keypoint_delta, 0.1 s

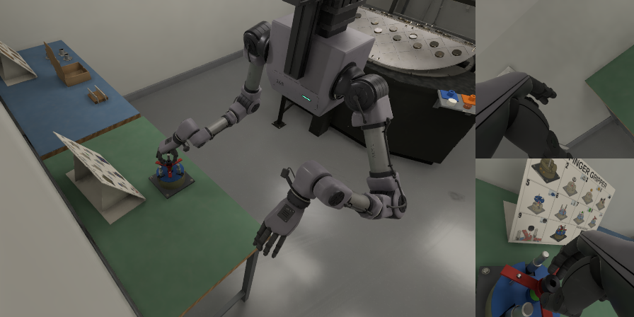R -276 1048 961, -2 100 1, -100 -1 -10, 29, tips 15 25 124, 22 69 126, 5 69 125, -11 40 64, -27 38 57. L 144 784 443, 0 100 0, 74 0 67, 96, tips 15 12 123, 26 -105 124, 5 -106 125, -16 -106 122, -40 -102 103. Base. Camera 1193, 4 72 69, 100 -5 0

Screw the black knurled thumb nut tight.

R500499503496500518504500468t500500500i500500499m500500500r500500502l500500501 L500500501499500499500500499 B500500500
